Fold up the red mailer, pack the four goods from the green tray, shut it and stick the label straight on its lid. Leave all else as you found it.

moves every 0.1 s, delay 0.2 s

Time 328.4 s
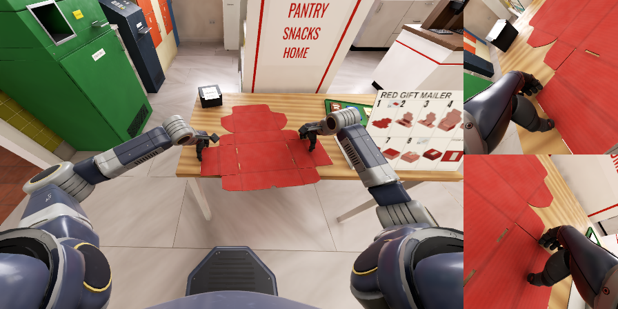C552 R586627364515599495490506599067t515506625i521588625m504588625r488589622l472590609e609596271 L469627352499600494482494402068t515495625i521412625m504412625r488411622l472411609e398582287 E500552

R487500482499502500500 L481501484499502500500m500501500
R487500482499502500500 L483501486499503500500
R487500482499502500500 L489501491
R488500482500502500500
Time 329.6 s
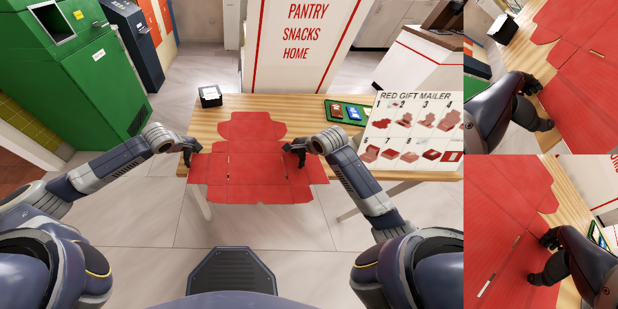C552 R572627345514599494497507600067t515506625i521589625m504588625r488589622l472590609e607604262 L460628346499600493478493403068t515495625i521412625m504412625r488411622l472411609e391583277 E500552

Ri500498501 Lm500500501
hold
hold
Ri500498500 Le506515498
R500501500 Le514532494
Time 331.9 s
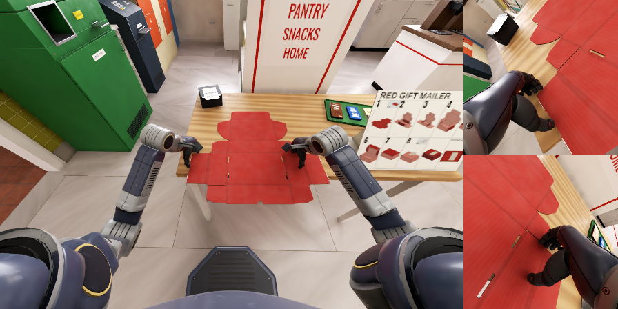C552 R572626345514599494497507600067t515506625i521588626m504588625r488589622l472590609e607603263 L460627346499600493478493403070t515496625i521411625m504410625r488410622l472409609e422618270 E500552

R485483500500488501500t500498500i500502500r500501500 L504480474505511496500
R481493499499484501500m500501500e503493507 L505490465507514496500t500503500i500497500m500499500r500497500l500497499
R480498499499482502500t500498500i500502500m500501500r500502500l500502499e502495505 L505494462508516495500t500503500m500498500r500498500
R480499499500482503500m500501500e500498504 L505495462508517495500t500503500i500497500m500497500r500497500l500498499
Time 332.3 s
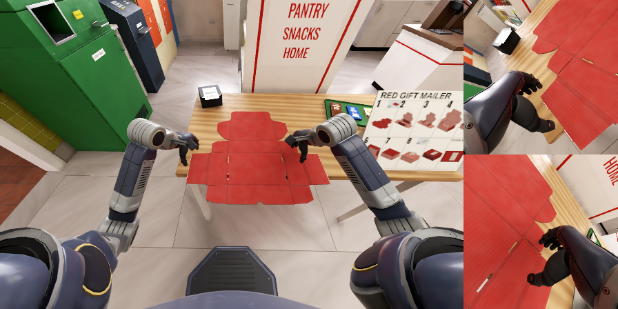C552 R567617345514599495484507598069t515505625i521589626m504589625r488589622l473590609e609599268 L462616338502600499466500406076t515499625i521408625m504407625r488407622l472406607e422620265 E500552

R479499500500482503500i500502500m500502500r500502500l500503499 L506495462508516495500l500498499
R479499500499482502500t500499500r500501500 L506496462508516495500t500503500i500497500m500497500r500497500l500497499
R480499499499483502500t500498500r500501500l499504499 L506496462507516495500
R480499499500483502500 L508499462508515494500t500503500i500497500m500497500r500497500l500496498
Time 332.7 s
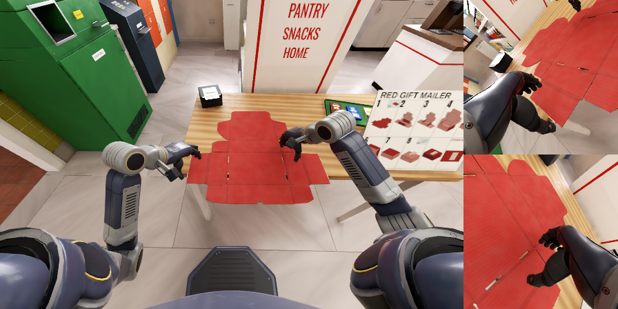C552 R558616346511599497457507590072t515503625i521591626m504591625r488591622l473590609e609597271 L465614322511599511445515418083t515502625i521404625m504404625r488404622l473405607e432627247 E500552

R480499499500482502500i500501500m500501500r500502500l500502499 L510503463509513493500
R482499499500483502500r500501500 L512507467509509492500t500502500i500498500m500497500r500497500l500498499
R483499500500486502500r500501500 L514511471508506491500e582480464
R485499500500488502500 L514513474507504492500m500499500e562475465
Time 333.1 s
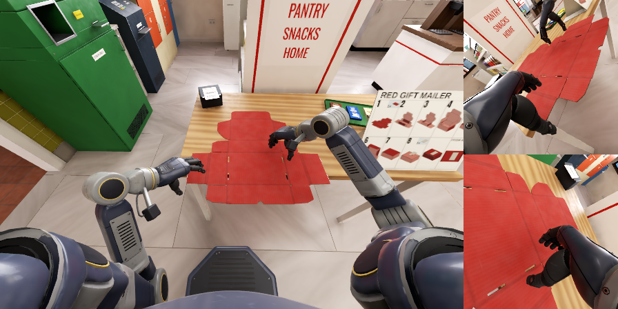C552 R549616346509600499434507575075t515502625i521592626m504592625r488593622l473592608e607596275 L469614307523595521432531434089t515505625i521401625m504401625r488401622l472401605e462628232 E500552

R491499499500493501500 L508510483504503496500e525485474
Le494499485
Le482503490
R499500499 Le482503491
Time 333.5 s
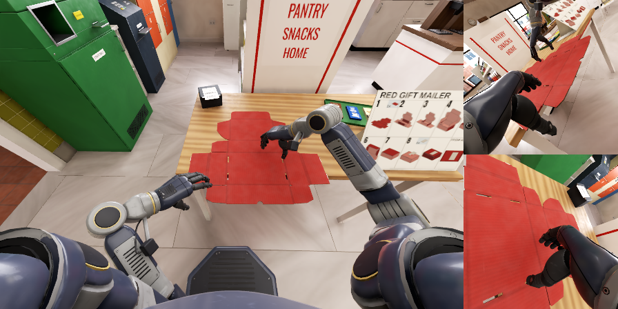C552 R544616346507600500424505565075t515501625i521592626m504592625r488593622l473592608e606596277 L474618299533590528432543441092t515506625i521400625m504400625r488399622l472400605e476621220 E500552

L499500499e484503491
Le485502491
Le485502492
Le485501492
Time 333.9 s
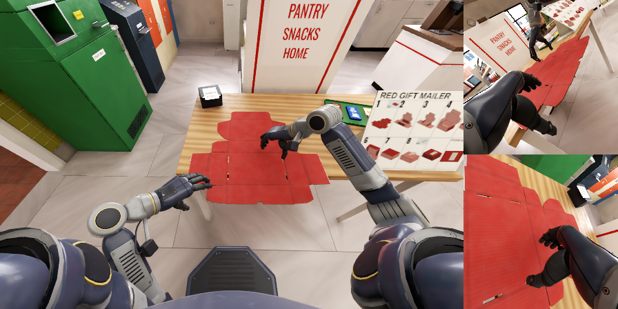C552 R544616346507600500424505565075t515501625i521592626m504592625r488593622l473592608e606596277 L474618299533590528432543441092t514507625i521400625m504400625r488399622l472400605e470622216 E500552

Le485501492
Le485501493
Le485500493
R498499499500499500500t500499500i500501500m500501501r500501500l499503499 L501500497501500499500t501501500i500499500m500499500r500499500l500499500e488498490
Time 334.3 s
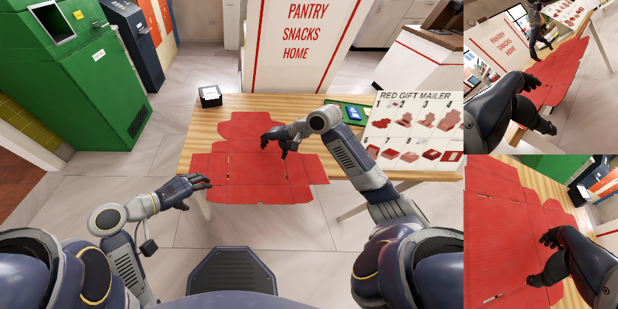C552 R544616346507600500424505565075t515501625i521592626m504592625r488593622l473592608e606596277 L474618299533590528432543441092t514507625i521400625m504400625r488399622l472400605e463623212 E500552

R492499499499493501500m500501501 L507508487504501495500e503483466
R486499499499487501500t500498500i500502500m500502500r500501500l499504499 L515517476508502490500t500501500i500499500r500499500
R483499499500485502500r500501500l500502499 L520521469511502487500t500502500i500498500m500498500r500498500l500498499e519450438
R481499500500483502500i500502500r500502500l500502499 L522523466512502486500t500501500i500499500r500499500e506448445
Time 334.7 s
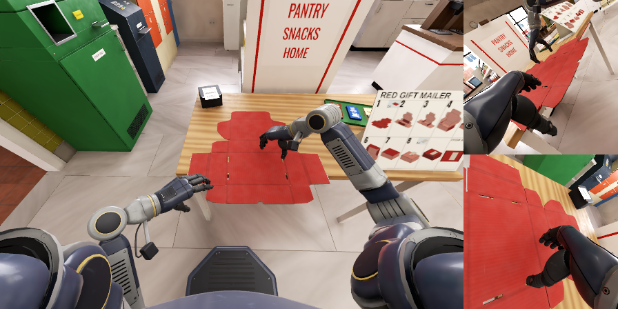C552 R542616346506600500420505559077t515501625i521593626m504593626r488594622l472594607e605595279 L477620295538587531433549444094t515508624i521399625m504399625r487399622l472400605e464615198 E500552

R479499500500482502500m500501500r500501500 L522525469511501487500t500502499i500498499m500498500r500498500l500497498e501457461
R478499500499482502500t500499500m500501500r500501500 L523527475511499487500i500499500e504472479
R479499500499482502500r500501500 L527530484511498488500m500499500e505487492
R480499500500482502500t500499500i500501500m500501500l500503499 L531533494510496490500l499498499e499501500
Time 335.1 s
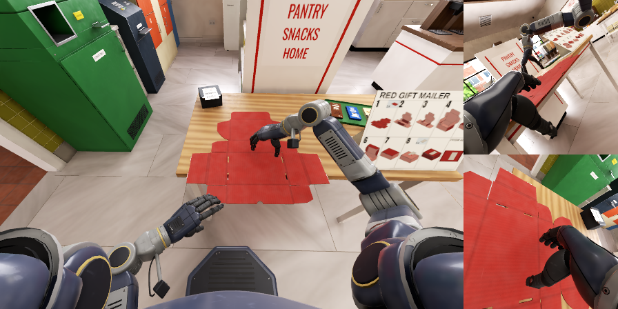C552 R533616346504600501407503536080t515499625i521595626m504595625r487595622l473594607e601593286 L487630282555571543445570455096t515509624i521397625m504397625r487397622l473399604e467596181 E500552

R483505499500485502500 L533534500509495491500e500510507
R486515499500489502500 L533535502509494491500e502517513
R492522499500493501500 L531531505508494492500e502519517
R497524499 L528526508506496494500e500520518
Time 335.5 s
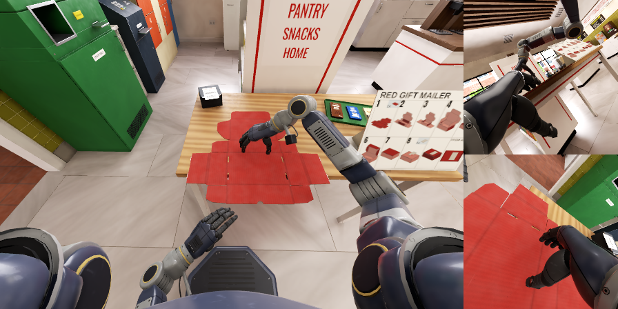C552 R525618346501600500401501512082t515498625i521596626m504596625r487596622l473596606e596593291 L501644281562554557460584463096t515510623i521396625m504396625r487396622l472399604e468599183 E500552

R499521499 L523516513504498496500e497519516
R500516499 L517507518e496516514
R500509499 L514502520e499512513
L513500521e501511513
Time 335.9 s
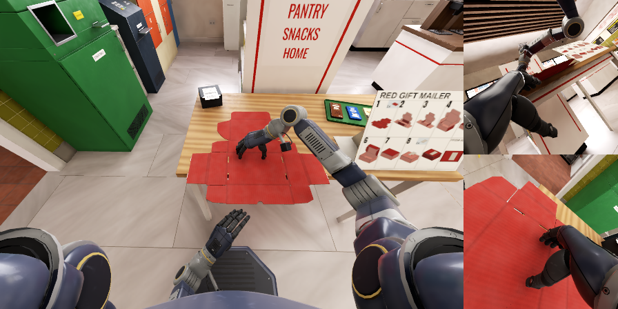C552 R523627346500600500400499508082t515498625i521596626m504595625r487596622l473597606e595596289 L513654286563544565470590468096t515510623i521396625m504396625r487396622l472399604e467608190 E500552

Rt501500500m500501501 L509500516
L504500507
hold
hold
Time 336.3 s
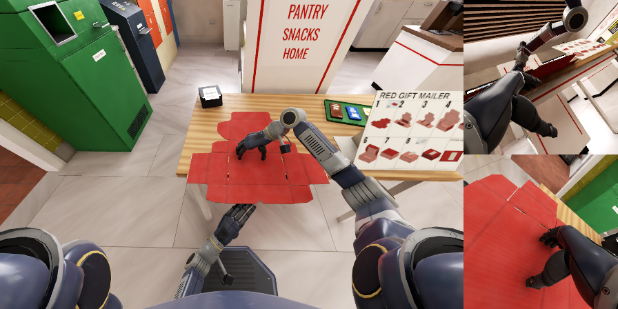C552 R523628347499600501400499508083t514498624i521596626m504595625r487596622l473597606e595597289 L518654294563544564470590468096t515510623i521396625m504396625r487396622l472399604e467611195 E500552

Rt501500500
Rm499502501 Le496501499
L500499500e489502499
Rm499502502 Le485503499
Rt502500500 L500496500e486502498
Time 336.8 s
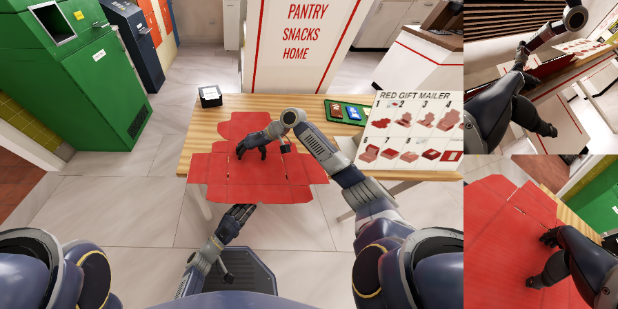C552 R523628347499600501400499508083t514498624i521596626m504595625r487596622l473597606e595596289 L518654294563544564470590468096t515510623i521396625m504396625r487396622l472399604e465612195 E500552

L500487499e491496493
Rm499503501 L500477498498500501500e494490487
L500474496496500504500e493486482
L500473496493501507500
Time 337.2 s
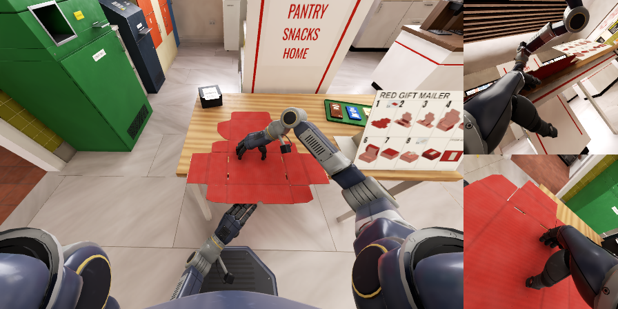C552 R523628347498600501400498508083t515498624i521596626m504595625r487596622l473597606e595597289 L518650294563544564469590468096t515510623i521396625m504397625r487396622l472399604e461610192 E500552

L499472498491501509500
L498473502491500510500r500498499
Rm500504501 L498479505492500508500r500497499
L498486505493501507500
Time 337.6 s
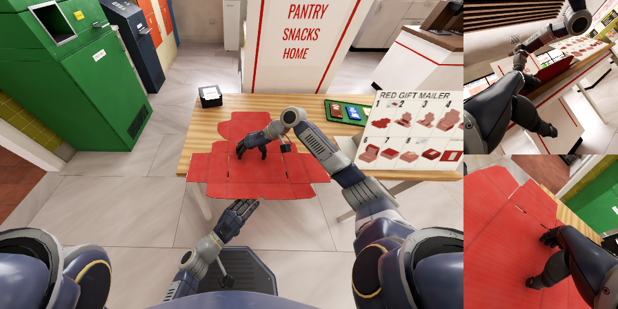C552 R523627347499600501400499508083t514497624i521596626m504596626r487596622l473597606e595596290 L518639292557558557460581458096t515510623i521396625m504397625r488398622l472399604e453605186 E500552

Ri500500499 L498491504493502507500r500496498e456513519
Rt503501501 L499485507495500505500r499496498e460515523
Rm500503500 L500480511497500504500r499496498e495510511
R501511499 L499485511496500506500r499496499l499497498e529503498
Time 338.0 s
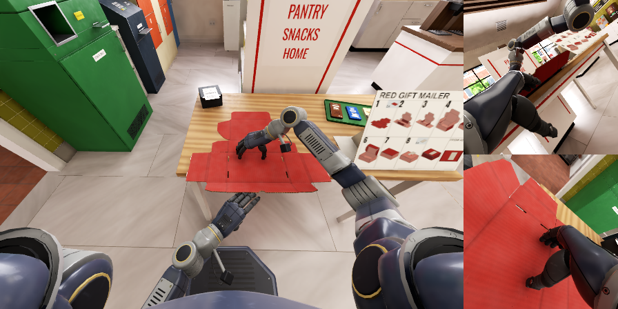C552 R523627347499600501400499508083t514497624i521596625m504596626r487596622l473597606e595596290 L517634294552570550451572450096t515510623i521396625m504396625r488397622l472399604e437610192 E500552

Rm500504500 L499490511493500507500r499496499l499496498e542502497
Rt504502501i500501501 L498490514492500508500e545506505
L497488520490501511500
Rt503500500i500500501m500503500 L496488525488501513500r500497500l498492496
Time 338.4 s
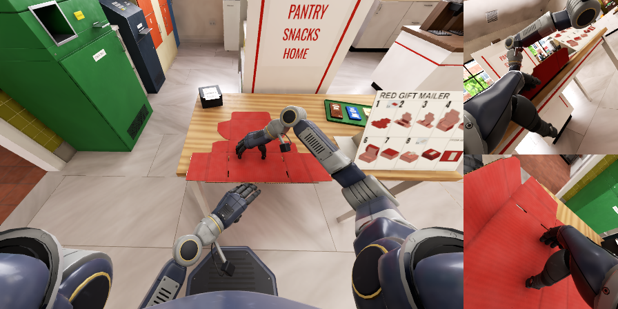C552 R523627347500600501400500508084t514497625i521596625m504598626r487596622l473597606e595596290 L516627298546577544446564445096t515510623i521396625m504396625r487395621l474404606e451611192 E500552

Rt501504501i500497501m500499500 L495491527487500513500l497491495
Rt501512501i500492500m500496500 L495496526487500513500l497493496
Rt500522501i500488501m500493501 L494501521489500511500r497495499l499498499
Rt501525500i500488500m500492500 L494506517490499510500l500501500
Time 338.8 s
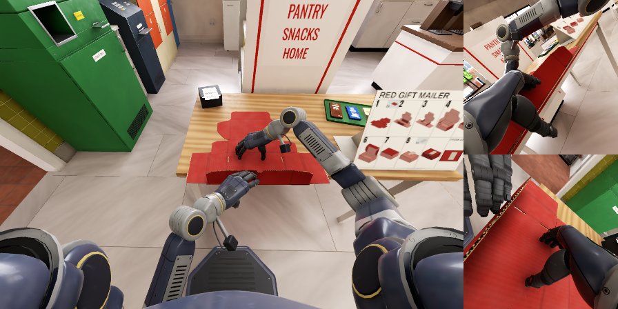C552 R523627347499600501400499508084t515498625i521595626m504599625r487596622l473597606e594596289 L515622307531590530436543436096t515510623i521396625m504396625r490397622l472396603e458625217 E500552

Rt501521501i500491501m500493501 L495508515491499509500r496496499l500502501
Rt501513500i500496500 L495508513492499508500l500502501
Rt501506500i500499500 L495508512493499507500r495497500
Rt501502500i500502500m500501500 L495508510r495497500
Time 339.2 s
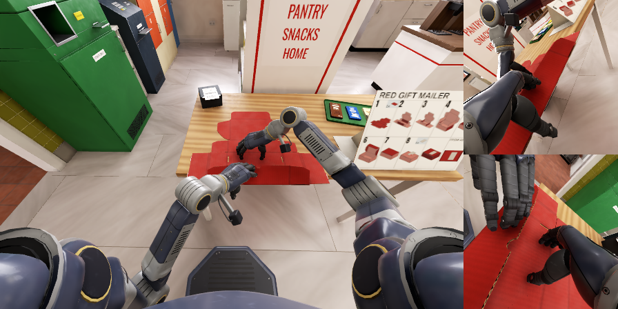C552 R524627347500600501400500508069t515506626i521589626m504592625r487596622l473597606e595596290 L513623313519596518431526432096t515510623i521396625m504396625r491395621l472397603e440629247 E500552

Rt501499500i500503500m501502500 Lr492497500
Rt501497500i501504500m501503500
Rt501496500i501505500 Lr491496500
Rt501495499m500502500 Lr490496500
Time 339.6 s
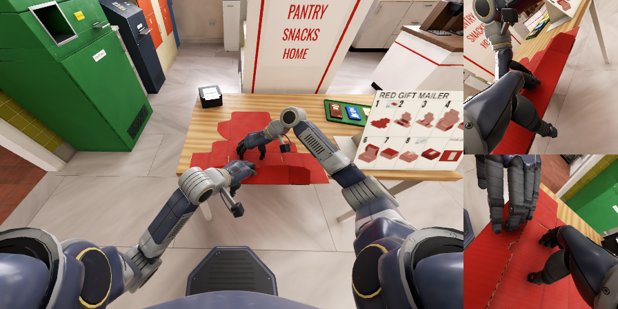C552 R523627347500600501400500509069t514507626i520589626m504592625r487596622l473597606e595596290 L513622314517597516430523432096t515510623i521396625m504396625r492396621l472397603e438628253 E500552

Rt501494499i501505499
Rm500502500 L496508501499498500500
L497507496502498497500r490497499
Rt503496500i500501500 L499504492504498495500
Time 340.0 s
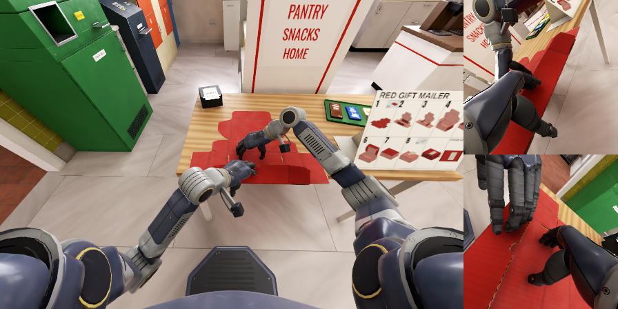C552 R523627347500600501400500508075t513504625i521593626m504594625r487596622l473597606e595596290 L513623314517597516430524433096t515510623i521396625m504396625r489395622l472397603e439628249 E500552

Rt502496500i500501500 L500502489505499494500r493501500e549493427
L500502487506499494500l501502501e539484434
L501504484507500493500r499502500e522479438
L503507480509500490500e509471435
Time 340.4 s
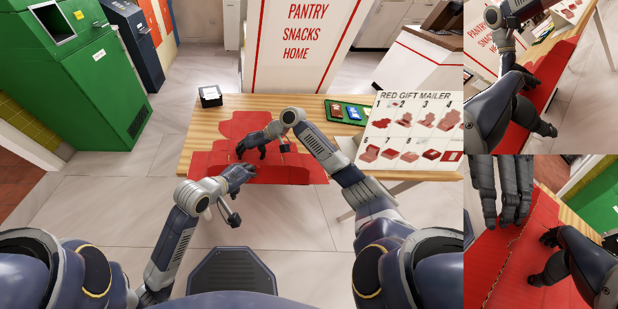C552 R523628347500600501400500508076t513503625i521595625m504594625r487596622l473597606e595596289 L513622310526593525434536434096t515510623i521396625m504396625r482392621l471398603e458626220 E500552

L502508477511500489500r501503501e495467438
L498504477511499489500r502502501
L494497481509499490500r502502501l501500500
L489486485508499493500r503501500
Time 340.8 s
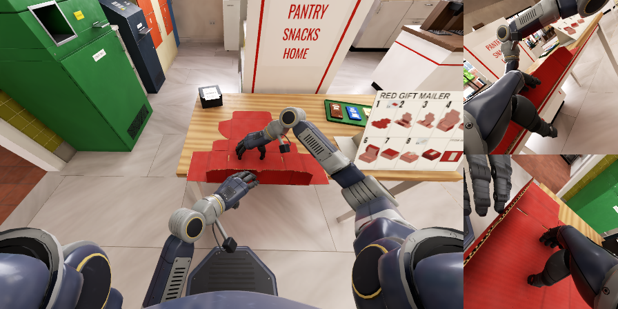C552 R523628347500600501400500508076t513503625i521595625m504594625r487596622l473597606e595596290 L515624301540583539441555441096t515510623i521396625m504396625r483395621l472400604e456613194 E500552

L488482488506499495500
L494489494r503500500l500498499
hold
L501500500
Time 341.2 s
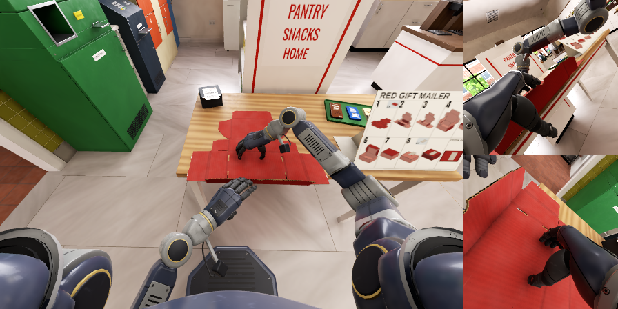C552 R523628347500600501400500508076t513503625i521595625m504593625r487596622l473597606e595596289 L511618295547574548448567447096t515510623i521396625m504396625r486396621l472400604e445607188 E500552

hold
R502502498t502501500i500496500m500500501r500498500l500498501 L496496504497501500500t500501500m500499500r500499500l500499499
R502487498t502502500i500495500m500499501 L484486517491502500500
R502473498499502501500t501509500i500491500m500497500r500496500l500496502e505487506 L473479526486501501500i500499500r500499500l500499500
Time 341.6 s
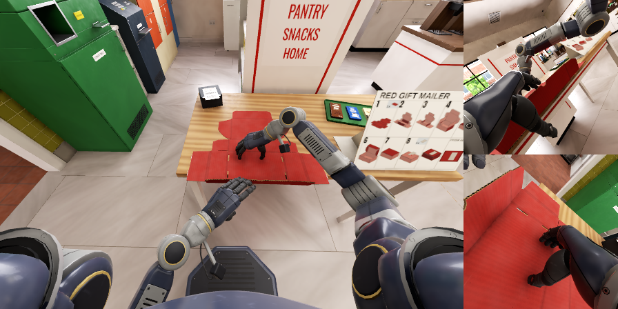C552 R523627347500600501400500508077t513503625i521595625m504594625r487596622l473597606e595596289 L511618295548574547448567447096t515510623i521396625m504396625r488396622l472398603e447608188 E500552

R502470496498505501500t501519500i499488500m500494500 L469479527484501501500l500501501e520543568
R503475494497507502500t500499500i500499500m500498500 L470481525485501501500t500501500m500499500r500499500l500501501e504540582
R505481492497510502500t500494499m500497500r500497500l500498501 L472481523485501502500l500499500e488531589
R507485490496512503500m500499500r500497500 L473481523485501502500
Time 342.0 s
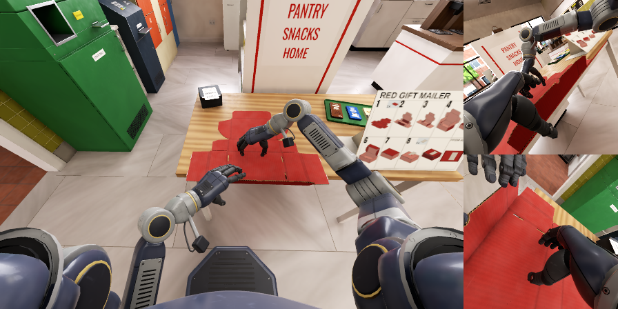C552 R524617345499600499401499513057t515515625i521583625m504590625r487592622l473593608e597592290 L499609306548583530446555436096t515511623i521396625m504395625r487395622l472398603e455625215 E500552

R508486489495514504500t500499499i500499500m500496500r500495500l500497501 L472481525485501501500i500498499m500499500r500499500l500498499
R509486488495516504500i500498500m500497500 L472481527485501500500
R509486487495517504500i500499500m500499500r500495500l500496500 L473483528485500498500
R509486487494516504500t500510500i500496500m500498500r500497500l500497500 L476487528486498495500
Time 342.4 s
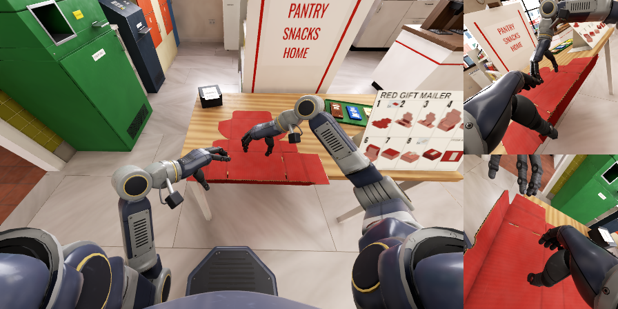C552 R527611341493600493406496532065t515507624i521587625m504587625r488588622l473590609e601594284 L487601316546588510445538426096t515512623i521397625m504394625r487393622l472397603e444628252 E500552

R509487486494516504500t500504500i500497500m500497500r500497500l500498500 L481492527487496492500
R509489486496516505500t500501500i500499500m500499500r500497500l500497500e509506482 L485498526488495490500
R508491485497516505500t501509500i500495500m500496500r500495500l500495500 L488501525489494488500
R508493484497516506500t500502500i500497500r500497500l500497500 L489503525490493487500
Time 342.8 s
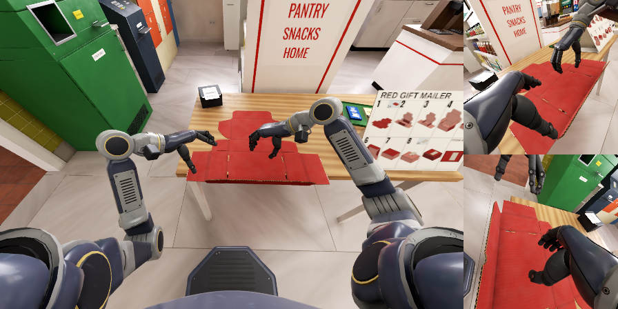C552 R531605335484598488417493556056t515513624i521584625m504584625r488584622l473586609e605596277 L478597328554584493450525417096t515512623i521399626m504394625r487393622l472396602e438623267 E500552

R507495484498516506500t500503500i500495500m500495500r500496500l500497500 L490505525490492487500
R506497483499516506500t500502500i500498500m500499500 L490505525490492487500
R506499482500516507500t501513498i500493499m500497499r500497500l500497500 L491505524490493487500
R505501482500516507500t500501500i500497500m500497500 L491504522489493488500
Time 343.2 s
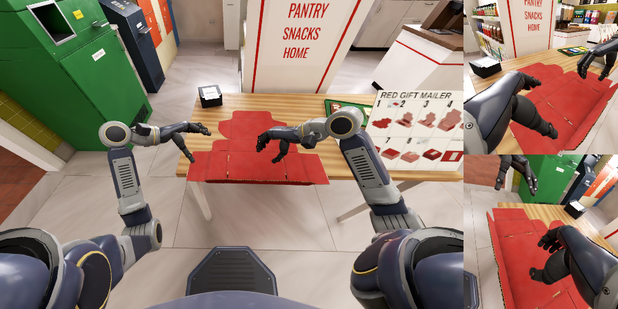C552 R534602329472596490435489575049t515516624i521579626m504580625r488579622l473581609e606603265 L474598339571569487464519409096t515512623i521399626m504394625r487393622l472396602e437622269 E500552

R504503481501515507500t499499500i500497500m500495500r500497500l500497500 L492504520488492489500
R504505480502515508500t499499500m500500501r500498500 L493503519488492489500
R504506479503515508500t500510499i500495500m500499500r500497500l500497500e464528453 L495504517488493491500
R503507480503514507500t500500501i500498500m500497500e450528454 L495503515488494492500
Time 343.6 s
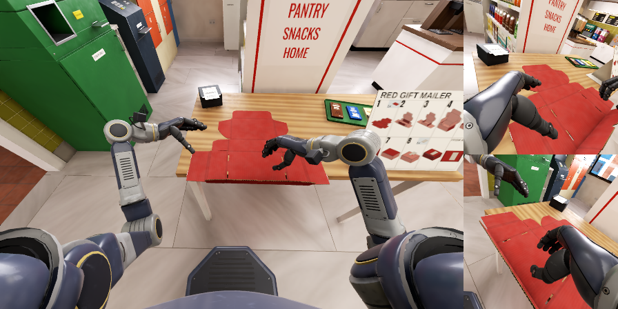C552 R536603321460592500456481588041t515520624i521575625m504576625r488576622l473578609e598616248 L471599349584552484477508403096t515512623i521399626m504394625r487393622l472396602e437621272 E500552

R502506483503513506500t500504500i500496500r500497500l500497500e430528465 L496502512489494493500
R502505489502509503500t500496501i500499500m500496500e414524488 L497501508491496496500
R501503493500505502500i501500500l500499500e407514509 L499501505494498498500
R499501495500503502500i500501500e414502518 L499501504495498498500
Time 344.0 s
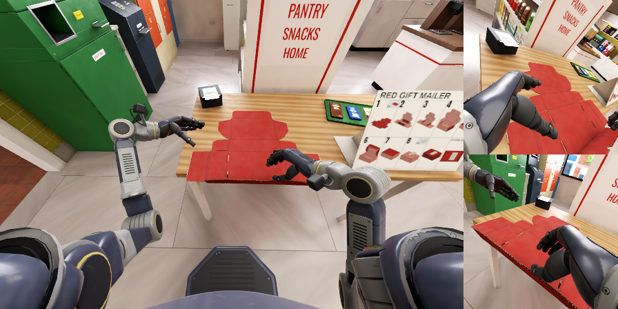C552 R537605314452587514478473594033t515524624i521571625m504574625r488573622l472575609e567628234 L469600356591539484486493401096t515512623i521399626m504394625r487393622l472396602e437620275 E500552

R499500496502503502500e434495514 L500501503495498498500
R501501495502504502500e451491506 L500500502495498498500
R499506491500504502500t500502500i500499500r500499500l500499500e454487497 L500500503494498498500
R497510491500506503500t500507499i500497500m500498500e450480490 L500500505489497497500
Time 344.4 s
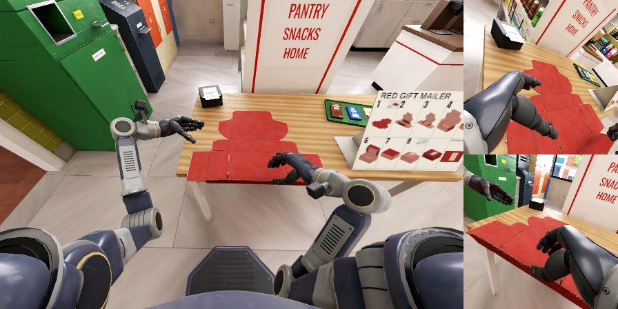C552 R537605313450584519485470594035t515522625i521572625m504572625r488572622l472574609e535627239 L469600357592535483488485402096t515512623i521399626m504394625r487393622l472396602e437619276 E500552

R495513492500506503500t500501500i500499500m500499500r500497500l500497500e451476483 L500501507485495495500
R493515495500505502500t501509498i500495499m500497499e461476482 L500501508483495495500
R493516499500503501500t500501500i500497500m500496500r500497500l500497500e471479485 L500501507483496496500
R492516502t500506499i500497500m500498500l500498500e480484488 L500501507483496496500
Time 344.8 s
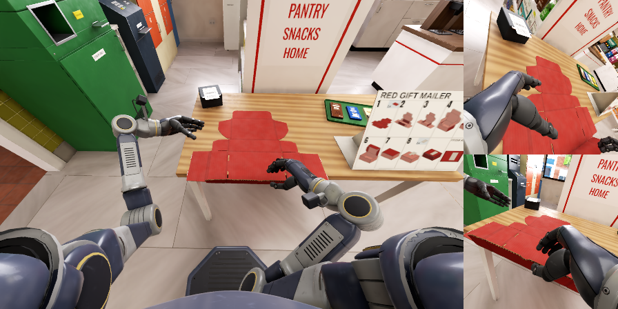C552 R536610310448582524495469595030t515526624i521570625m504571625r488570622l472572609e514617233 L469600360595526483492468406096t515512623i521399626m504394625r487393622l472396602e436617279 E500552

R492514503t499497501i500501501m500500501l500499500e486488490 L500501507482495496500
R493511503t500501500i500499500m500499500r500497500l500497500e491492492 L501501506482495496500
R494509502t501510497i500494498m500496499r500495500l500495500e494494494 L501501506483495496500
R496506501t500503501i500495500m500495500 L501501506483496496500
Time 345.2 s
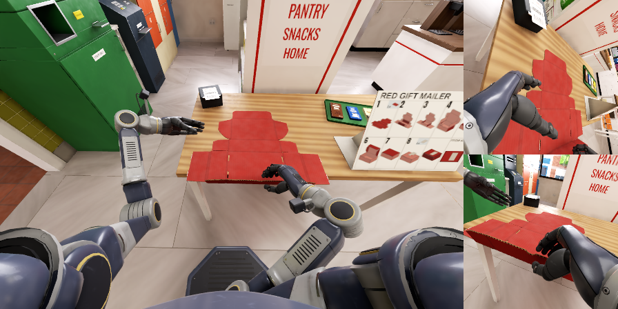C552 R532617311448582524496469595024t515529624i521567626m504569625r488568622l472570609e507611228 L469601364598515484495443418096t515512623i521399626m504394625r487393622l472396602e435614283 E500552

R498503500m500496500r500495500l500495500 L500501506483496496500
Rt499498502i500498501m500496501l500496500 L500501506483495496500
Rt500503500i500495500m500495500r500495500l500495500 L501501506483495495500
R501500499t500505500i500495500m500495500 L501500506483496495500
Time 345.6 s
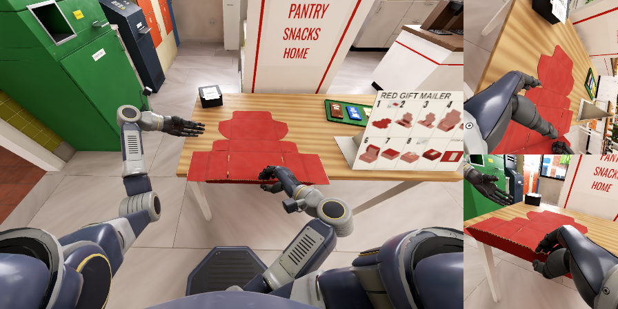C552 R530619312448582524496469595016t515532625i521563625m504564625r488562622l472564609e506610227 L469601367599504488496424435096t515512623i521399626m504394625r487393622l472396602e435611287 E500552

Rt500505500i500495500m500494500r500495500l500494500 L501500506483496496500
Rt500505500i500495500m500495500r500495500l501494500 L501500507483495496500
Rt500505500i500494500m500495500r500495500l501494500 L501501506483495496500
Rt500505500i500494500m500494500r500495500 L501500506483496496500
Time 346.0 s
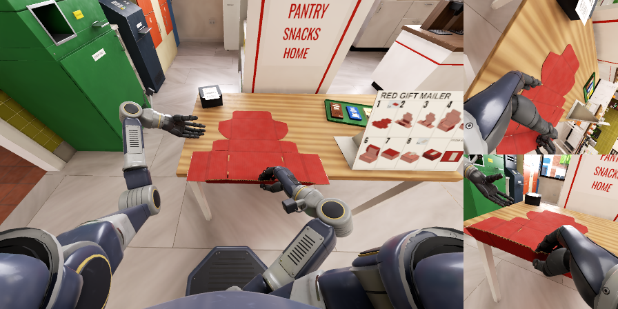C552 R530619312448582524496469595005t515537625i521557626m504557626r488557622l472558609e506609227 L469601371600495495493410457096t515512623i521399626m504394625r487393622l472396602e435608291 E500552

Rt501508497i500495498m500498499r500495500l500496500 L501500506483496496500
Rt502522491i499490495m500496497r500496498 L500500506483495496500
Rt504533482i498485491m501493495r501495497 L500501506483495496500
Rt504534481i498483491r501494497 L501500505482496495500
